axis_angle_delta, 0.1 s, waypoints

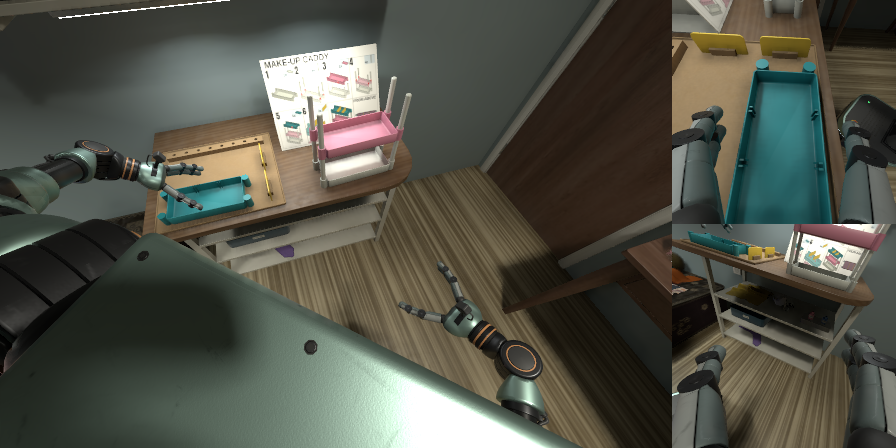R 386 -99 36, 46 82 -35, 89 -40 23, 126, tips 0 -75 146, 12 74 147, -12 74 147. L 369 631 88, 48 -54 -69, -75 -67 0, 126, tips 0 75 146, 12 -74 146, -12 -74 146. Base. Camera 113 31 677, 47 22 -86, 43 -90 0

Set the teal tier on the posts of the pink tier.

right position: 0.0 0.0 0.0
left position: 0.0 0.1 -0.6; rotation: -0.05 0.74 -0.67 0.3; gripper: 12.6; thumb: 0.0 0.0 0.0; index: 0.0 0.0 0.0; middle: 0.0 0.1 0.0
base: 0.0 0.0 0.0
